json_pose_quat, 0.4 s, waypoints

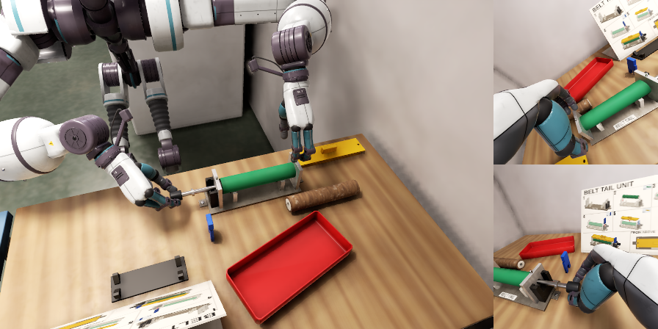R 692 128 65, -4 64 -77, 100 6 0, 9, tips 22 37 152, 23 77 155, 9 56 79. L 645 460 133, 2 1 -100, -100 -5 -2, 70, tips 22 -12 153, 30 -103 155, 6 -103 155. Base. Camera 1180 175 717, -63 19 -75, 25 97 3
{"right": {"position": [0.692, 0.128, 0.065], "rotation": [0.248, -0.642, -0.686, -0.235], "gripper": 0.009, "thumb": [0.022, 0.037, 0.152], "index": [0.023, 0.077, 0.155], "middle": [0.009, 0.056, 0.079]}, "left": {"position": [0.645, 0.460, 0.133], "rotation": [0.009, -0.724, 0.690, -0.003], "gripper": 0.070, "thumb": [0.022, -0.012, 0.153], "index": [0.030, -0.103, 0.155], "middle": [0.006, -0.103, 0.155]}, "base": [0.000, 0.000, 0.000]}

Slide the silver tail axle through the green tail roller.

{"right": {"position": [0.689, 0.178, 0.064], "rotation": [0.248, -0.642, -0.686, -0.236], "gripper": 0.000, "thumb": [0.024, 0.055, 0.147], "index": [0.027, 0.056, 0.148]}, "left": {"position": [0.614, 0.556, 0.139], "rotation": [0.006, -0.726, 0.687, -0.002], "thumb": [0.021, -0.012, 0.153]}}
